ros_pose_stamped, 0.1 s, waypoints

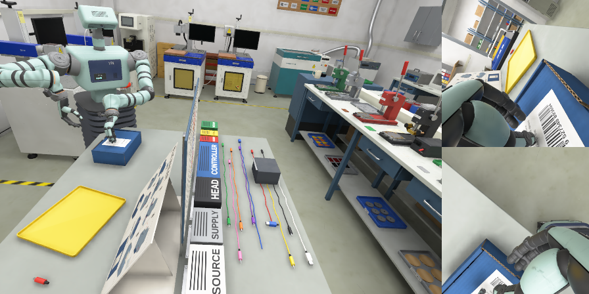R 515 -283 1045, 62 57 -53, -42 -33 -85, 30, tips 13 18 104, 18 60 106, 3 61 105. L 563 -164 938, 34 7 -94, -76 60 -23, 16, tips 14 -24 105, 18 -53 105, 4 -53 105. Base. Camera 1607 -488 1538, -60 62 -51, 67 73 11
right_pose: {position: {x: 0.5149, y: -0.2827, z: 1.0448}, orientation: {x: -0.793, y: 0.368, z: -0.185, w: 0.448}}
right_gripper: {position: 0.0300}
right_thumb: {thumb_x: 0.0131, thumb_y: 0.0180, thumb_z: 0.1043}
right_index: {index_x: 0.0178, index_y: 0.0605, index_z: 0.1057}
right_middle: {middle_x: 0.0032, middle_y: 0.0608, middle_z: 0.1048}
left_pose: {position: {x: 0.5627, y: -0.1637, z: 0.9384}, orientation: {x: -0.443, y: 0.879, z: -0.045, w: 0.171}}
left_gripper: {position: 0.0160}
left_thumb: {thumb_x: 0.0138, thumb_y: -0.0245, thumb_z: 0.1053}
left_index: {index_x: 0.0176, index_y: -0.0531, index_z: 0.1055}
left_middle: {middle_x: 0.0038, middle_y: -0.0531, middle_z: 0.1049}
base: {forward: 0.0000, left: 0.0000, turn_left: 0.000}

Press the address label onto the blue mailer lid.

right_pose: {position: {x: 0.5143, y: -0.2830, z: 1.0452}, orientation: {x: -0.794, y: 0.368, z: -0.186, w: 0.447}}
right_gripper: {position: 0.0309}
right_thumb: {thumb_x: 0.0131, thumb_y: 0.0181, thumb_z: 0.1043}
right_index: {index_x: 0.0180, index_y: 0.0608, index_z: 0.1054}
right_middle: {middle_x: 0.0032, middle_y: 0.0604, middle_z: 0.1047}
left_pose: {position: {x: 0.5450, y: -0.1823, z: 0.9384}, orientation: {x: -0.439, y: 0.881, z: -0.048, w: 0.172}}
left_gripper: {position: 0.0178}
left_thumb: {thumb_x: 0.0138, thumb_y: -0.0245, thumb_z: 0.1043}
left_index: {index_x: 0.0176, index_y: -0.0527, index_z: 0.1049}
left_middle: {middle_x: 0.0038, middle_y: -0.0532, middle_z: 0.1049}
base: {forward: 0.0001, left: 0.0000, turn_left: 0.000}
